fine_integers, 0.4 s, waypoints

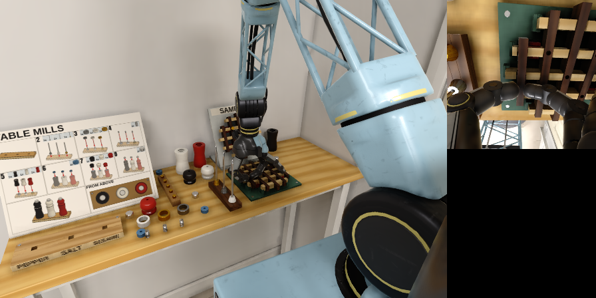R 624 -66 39, 3 -5 -100, 7 -100 5, 4, tips 0 -15 158, 30 121 161, 0 12 160, -30 121 159. Base. Camera -73 313 547, 83 -34 -44, -38 -93 -1
62404,-6611,3910,30937,1031,374,425,0,-1532,15839,3034,12050,16082,0,1222,16049,-3034,12137,15910,0,0,0

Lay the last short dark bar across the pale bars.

62409,-6601,3440,30937,1030,377,0,0,-594,15268,3034,12085,16055,0,-310,15120,-3034,12146,15900,3,0,-1
